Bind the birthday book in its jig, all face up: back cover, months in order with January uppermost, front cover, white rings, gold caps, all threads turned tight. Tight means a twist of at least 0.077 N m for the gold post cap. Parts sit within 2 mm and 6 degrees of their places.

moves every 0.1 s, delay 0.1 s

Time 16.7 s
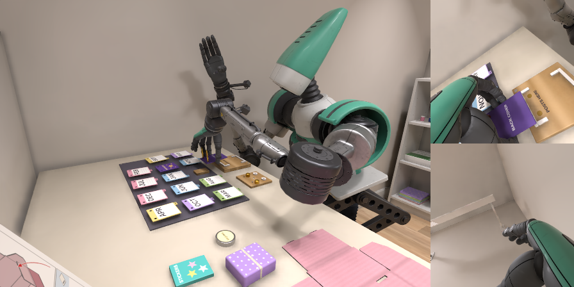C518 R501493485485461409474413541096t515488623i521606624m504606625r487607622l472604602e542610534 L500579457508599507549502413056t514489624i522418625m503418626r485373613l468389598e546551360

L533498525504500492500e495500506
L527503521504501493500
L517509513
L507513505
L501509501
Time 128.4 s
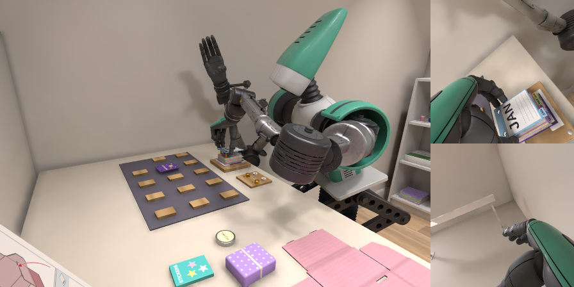C518 R501493485485461409474413541096t515488623i521606624m504606625r487607622l472604602e542610535 L510575466497600498550500413053t515487625i524420625m506419626r490459561l478460555e542542365

L500500499503502499500
L500503499503502499500
L500507499
L500509500
L501509501
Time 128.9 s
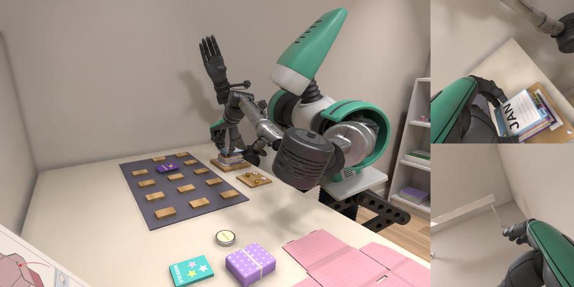C518 R501493485485461409474413541096t515488623i521606624m504606625r487607622l472604602e542610535 L510576466498600501548502412053t515487625i524420625m506419626r490459561l478460555e543545363

L501506500
hold
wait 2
Lt500498500i500502500m500501500
Lt500501500i500501500m500501500
Li500499500m500499500
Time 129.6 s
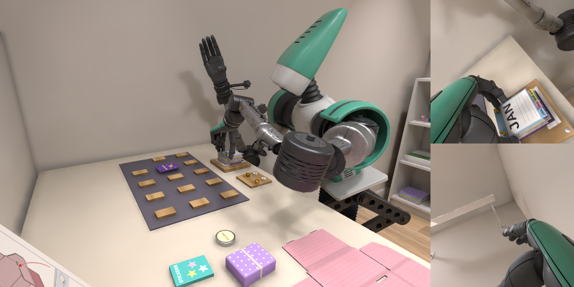C518 R501493485485461409474413541096t515488623i521606624m504606625r487607622l472604602e542610535 L510579466498600501548502412053t515488625i524419625m506419626r490459561l478460555e543546363

Lt500501500i500498500m500498500
Lt500502500i500497500m500497500
Lt500503500i500497500m500497500
Lt500507500i500493500m500493500r500500502l500500502
Lr500501503l501501503
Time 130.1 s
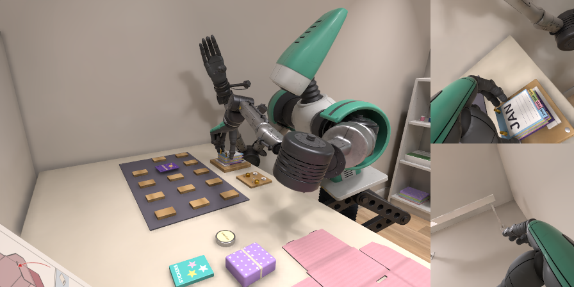C518 R501493485485461409474413541096t515488623i521606624m504606625r487607622l472604602e542610535 L510579466498600501548502412060t515491625i524416625m507416626r490459561l478460555e543546363

Lr500501503
Ll500501502
L500495500r500500502l500500502
L500488500
L495483499
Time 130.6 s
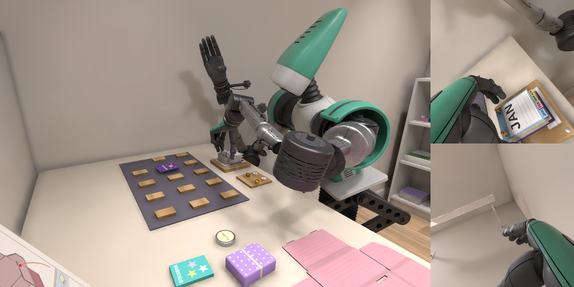C518 R501493485485461409474413541096t515488623i521606624m504606625r487607622l472604602e542610535 L510577466498600501548502412070t515496625i524411625m507410626r491460565l479461559e543546363

L487482497e499490503
L475487494500499500500
L462496491500498500500
L454504489
L450506488500498500500
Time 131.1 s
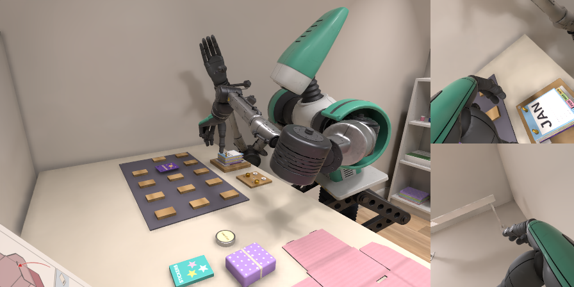C518 R501493485485461409474413541096t515488623i521606624m504606625r487607622l472604602e542610535 L497572463498600501550502413071t515496625i524411625m507410626r491460566l479461559e542543365

L449505488e491504510
L450505488500498501500e490502512
L450504487500498501500e489503514
L449505487500498501500e488504517
L451506488501498501500e487503519
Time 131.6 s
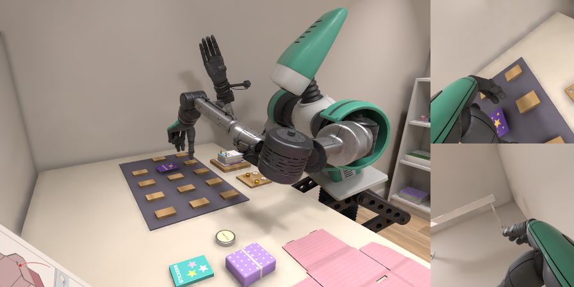C518 R501493485485461409474413541096t515488623i521606624m504606625r487607622l472604602e542610535 L471575456499600501552502415071t515496625i524411625m507410626r491460566l479461559e536546371

L454508489501498501500
L464512492
L480515496
L493513499
hold
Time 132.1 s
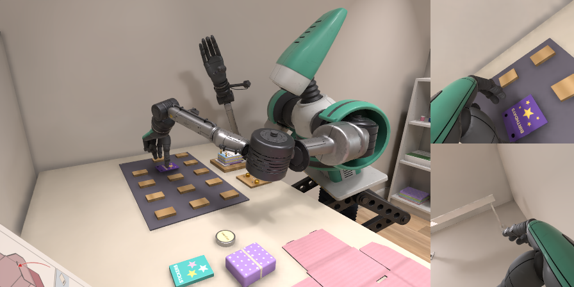C518 R501493485485461409474413541096t515488623i521606624m504606625r487607622l472604602e542610535 L454581452499600502554502416071t515496625i524411625m507410626r491460566l479461559e531549380

L500501500
L500499500500499500500
hold
hold
L501505500t500497500i500504500m500504500
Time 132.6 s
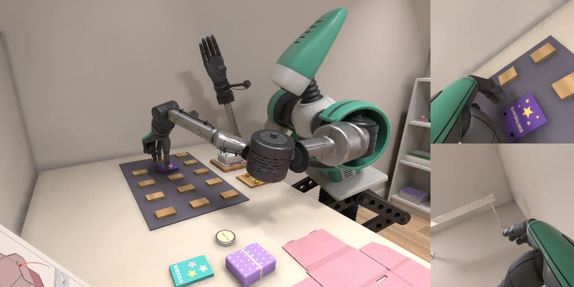C518 R501493485485461409474413541096t515488623i521606624m504606625r487607622l472604602e542610535 L453582452499600502554503416071t515496625i524411625m507410626r491460566l479461559e531549380

L502510500
L502513500t500497500
L501512500t500498500
L500508500t500497500i500502500m500502500r499500498l500500498
Lt500501500i500501500m500501500r499500500l500500501
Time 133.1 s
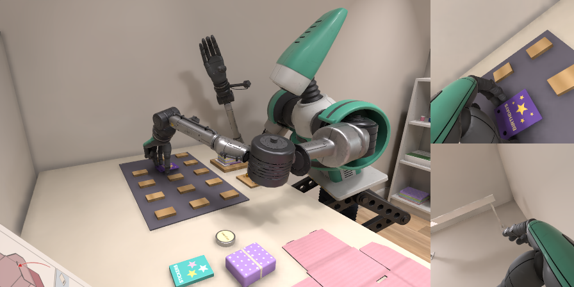C518 R501493485485461409474413541096t515488623i521606624m504606625r487607622l472604602e542610535 L454587452499600502554503416063t515493625i524415625m507414626r491460566l479461559e531552379

Lt500500499i500499500m500499500r500500501l500500501
hold
Lt500499500i500503500m500503500
Lt500494500i500505500m500505500
Li500505500m500505500
Lt500499500i500500499m500501500
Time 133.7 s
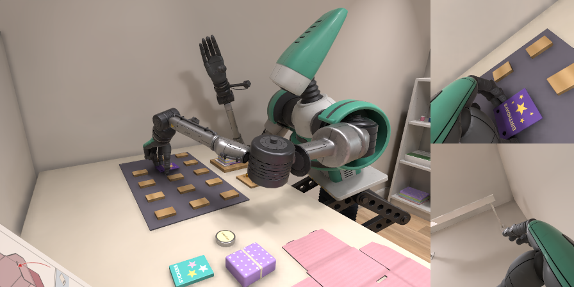C518 R501493485485461409474413541096t515488623i521606624m504606625r487607622l472604602e542610535 L454587452499600502554503416056t515489624i524418625m506418626r490460566l478461560e531552379

Lt500496500i500502500m500503499r500500499l500500499
Lr500500497l501500497
L501499500i500503500
L501494500t500496500r500500497l501500498
L500488500r500499498l500499498
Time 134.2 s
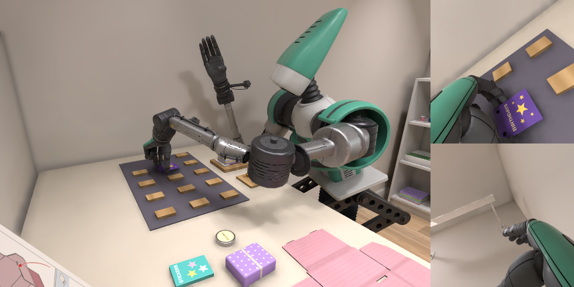C518 R501493485485461409474413541096t515488623i521606624m504606625r487607622l472604602e542610535 L454587452499600502554503416053t515488624i524420625m506420625r490460563l479461557e531552379

L500485500t500495500
L501486500
L501491500
hold
hold
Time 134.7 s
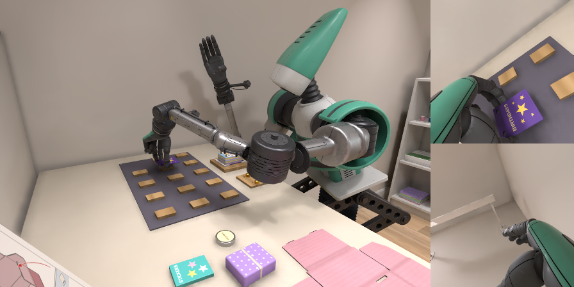C518 R501493485485461409474413541096t515488623i521606624m504606625r487607622l472604602e542610535 L454581452498600502554503416053t515488624i524420625m506420625r490459562l479460555e531550379

hold
L507497502e502495496
L516494504500501500500
L530490507500502499500
L541488509500502498500
L547485511500503498500
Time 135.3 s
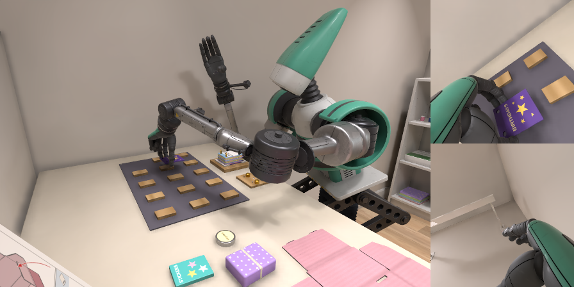C518 R501493485485461409474413541096t515488623i521606624m504606625r487607622l472604602e542610535 L460579454499600502553502415053t515488624i524420625m506420625r490459562l479460555e533548376

L549484512500503499500e511491484
L550485512500503498500e511490486
L551487512500503498500e510492488
L551490513e509494490
L551496513500501499500e508495491
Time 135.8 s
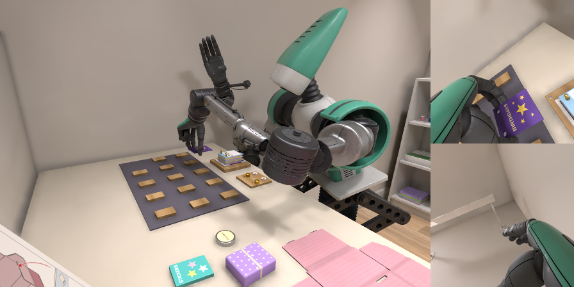C518 R501493485485461409475413541096t515488623i521606624m504606625r487607622l472604602e542610535 L485572460501600502549502413053t515488624i524420625m506420625r490459562l479460555e539545368

L549499512500501499500e507496492
L545503511e506497493
L531507507
L517510504
L506509501
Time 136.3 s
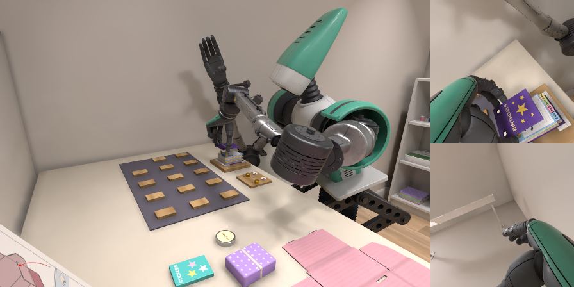C518 R501493485485461409475413541096t515488623i521606624m504606625r487607622l472604602e542610535 L508572465501600502548502412053t515488624i524420625m507420625r490459562l479460555e542543364

L502503500500500499500
L500500500
hold
hold
L500502500
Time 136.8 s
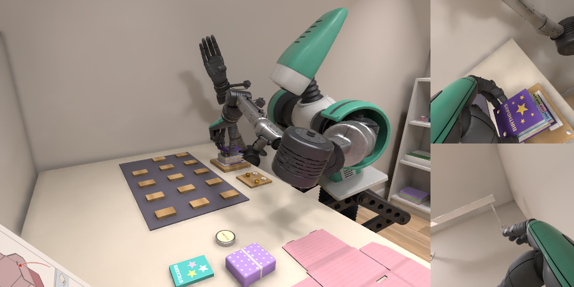C518 R501493485485461409474413541096t515488623i521606624m504606625r487607622l472604602e542610535 L510575466502600502548501412053t515488624i524420625m507420625r490459562l479460555e542544363

L500505501501500499500
L501507501
L501507500
L500505500
L500502500
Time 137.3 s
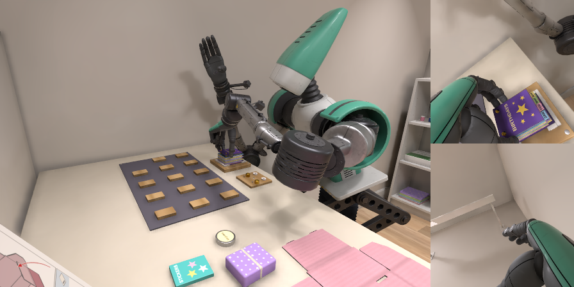C518 R501493485485461409474413541096t515488623i521606624m504606625r487607622l472604602e542610535 L510577466503600503548501412053t515488624i524420625m506420625r490459562l479460555e543545363

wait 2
Lt501498500i500501500m500501500
Lt501500500i500501500m500501500
Lt500501500i500499500m500499500
Lt500502500i500498500m500498500
Lt500502500i500497500m500497500
Lt500503500i500497500m500497500
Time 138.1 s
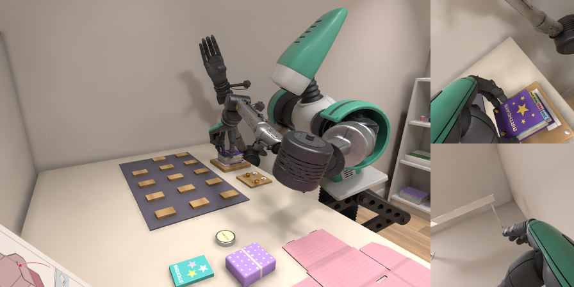C518 R501493485485461409474413541096t515488623i521606624m504606625r487607622l472604602e542610535 L510578466503600503548501412056t515489625i524418625m507418625r490459562l479460555e543546363

Lt500507500i500493500m500493500r500500502l500500502
Lt500506500
hold
Lr500500502l500500502
L500496500m500499500
L500490500
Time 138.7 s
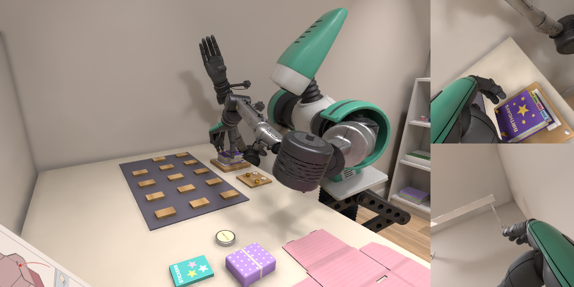C518 R501493485485461409474413541096t515488623i521606624m504606625r487607622l472604602e542610535 L510578466503600503548501412070t515496625i524411625m507411625r490459564l478460558e543546363

L503482496r500501501l500501501
L509475490
L512476486
L512483486
L508492490
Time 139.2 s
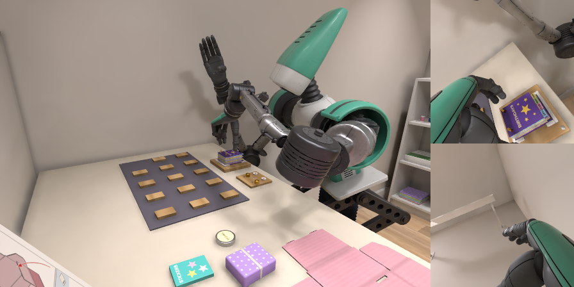C518 R501493485485461409474413541096t515488623i521606624m504606625r487607622l472604602e542610535 L512569463502600503548502412071t515497625i524411625m507410625r490460566l478461560e545543361

L504497495
hold
hold
hold
R501499500 Le501496500
R501496500e501496499 L499501500
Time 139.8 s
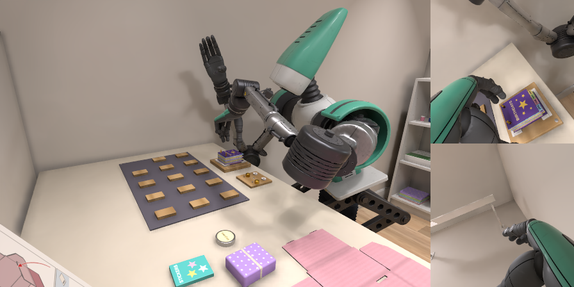C518 R501493485485461409474413541096t515488623i521606624m504606625r487607622l472604602e542610535 L514567460503600503548501412071t515497625i524411625m507410625r490460566l478461560e547542359

R502492500e502492500 Le504494500
R503489500500500501500e504488499 Le505493500
R502487500e507486498 L501501500e506491500
R501485500e508483495 Le508489500
R501483500e509481492 Le509487500
